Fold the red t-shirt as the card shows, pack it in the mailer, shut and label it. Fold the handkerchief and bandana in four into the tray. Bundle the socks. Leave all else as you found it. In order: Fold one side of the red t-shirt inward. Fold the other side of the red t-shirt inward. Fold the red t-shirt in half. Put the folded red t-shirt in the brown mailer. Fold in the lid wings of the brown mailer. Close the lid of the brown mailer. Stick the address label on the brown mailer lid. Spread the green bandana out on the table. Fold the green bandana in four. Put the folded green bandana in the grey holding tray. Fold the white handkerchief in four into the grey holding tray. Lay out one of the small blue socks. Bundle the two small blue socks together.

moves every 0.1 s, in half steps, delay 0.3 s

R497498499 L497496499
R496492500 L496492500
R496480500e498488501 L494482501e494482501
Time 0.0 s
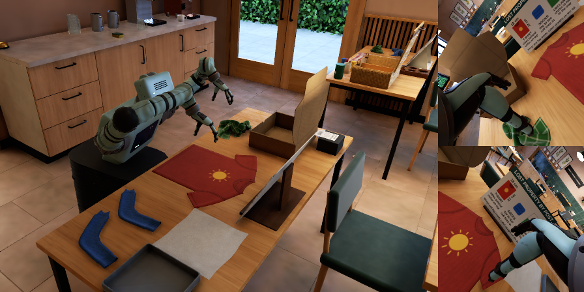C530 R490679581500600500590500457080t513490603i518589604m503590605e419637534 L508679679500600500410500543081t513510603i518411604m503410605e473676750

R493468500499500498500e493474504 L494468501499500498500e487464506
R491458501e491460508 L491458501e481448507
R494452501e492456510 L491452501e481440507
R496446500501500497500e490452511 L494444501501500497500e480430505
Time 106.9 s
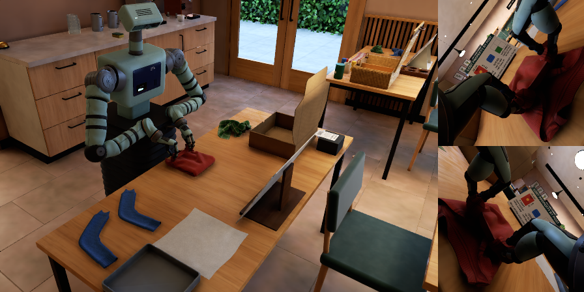C530 R452727618528594481591467474000t512527604i518539604m503540606e373695573 L469727642527594481444531576000t513473604i518460605m503461606e475698736

R497502500 L500502503
R496504501 L500506503
R497506503 L499506501
R499506501 L499504501
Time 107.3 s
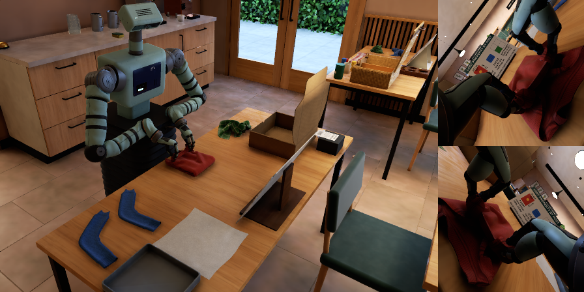C530 R452728618528594481591467474000t512527604i518539604m503540606e373695573 L469728642527594481444531576000t513473604i518460605m503461606e475698737

L499504501
R499500501
hold
L499498501
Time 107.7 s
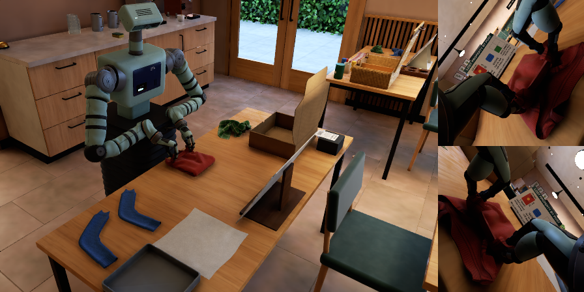C530 R452729618528594481591467474000t512527604i518539604m503540606e372695573 L469730642527594481444531576000t513473604i518460605m503461606e475698737

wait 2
R497498500t505534483i497480488m502489493e506496495 L499498501499498499500t504467484i496520488m501510493
R497500500501500501500t502518493i499496497m501501498 Lt502482494i499504497m500498498
Rt501499499i500514501m500514500 L497496500t500501499i500485501m500482501
Rt501491500i500519501m500517500 Lt500510500i500482501m500482499
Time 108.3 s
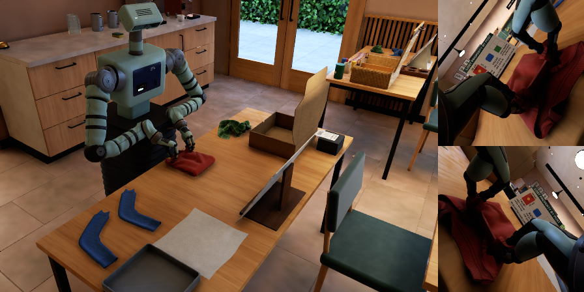C530 R451730618528594481591467474000t512527604i518539604m503540606e373695572 L469730642527594481444532576000t513473604i518460605m503461606e475698737

Rt501488501i500520500m501515499 Lt500513501i499481500m500483499
Rt500490501i500512500m501510500 Lt500510501i499489499m500492499
Rt500496501i500504500m500505500 Lt500503500i500496499m500497500
R499496501t500499500m500502500
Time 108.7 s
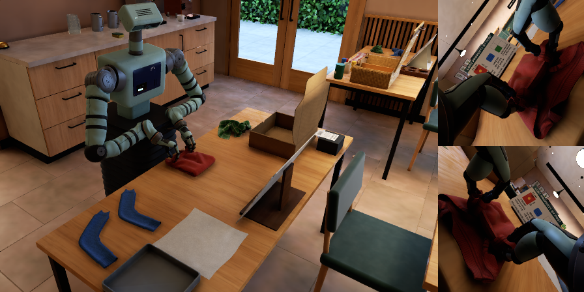C530 R451730618528594482591468474017t513524604i518554606m503554606e373694572 L469730642528594481443532576018t513476604i518446606m503445606e474699737

R494496502t500501500i500499500 L496498504i500501500
R491496505i500499500 L493496507
R488496508 L490494509e503498503
R485494508 L488494511
